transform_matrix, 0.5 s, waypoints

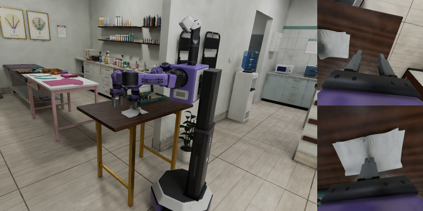R 474 76 43, 0 0 -100, 28 96 0, 3. L 495 280 123, 0 0 -100, 28 96 0, 49. Base. Camera -396 1362 579, 43 -85 -31, -88 -47 7
right matrix: -0.961 0.278 0.002 0.474 0.278 0.961 -0.004 0.076 -0.003 -0.003 -1.000 0.043; gripper: 0.003
left matrix: -0.960 0.278 0.001 0.495 0.278 0.960 0.003 0.280 0.000 0.003 -1.000 0.123; gripper: 0.049
base: 0.000 0.000 0.000

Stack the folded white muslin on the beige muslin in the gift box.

right matrix: -0.968 0.251 0.006 0.476 0.251 0.968 -0.005 0.061 -0.007 -0.003 -1.000 0.155; gripper: 0.000
left matrix: -0.961 0.278 0.002 0.495 0.278 0.961 0.002 0.280 -0.002 0.003 -1.000 0.123
